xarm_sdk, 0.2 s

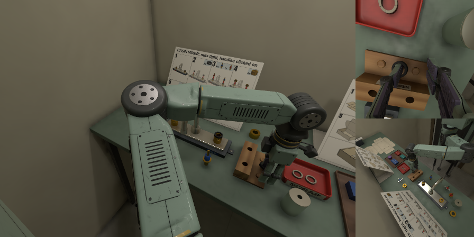R 646 -43 42, 0 0 -100, -97 -24 0, 47. Base. Head 31 40. Camera 229 44 523, 66 40 -64, 52 -86 0
arm.set_servo_cartesian([646.0, -43.0, 41.7, -179.9, 0.1, -76.3])
arm.set_gripper_position(335)
base.move(0.0, 0.0, 0.0)
head.move(31.2, 39.6)

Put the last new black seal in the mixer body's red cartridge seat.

arm.set_servo_cartesian([649.9, -41.7, 56.7, -179.9, 0.1, -68.3])
arm.set_gripper_position(274)
base.move(0.1, 0.1, 0.0)
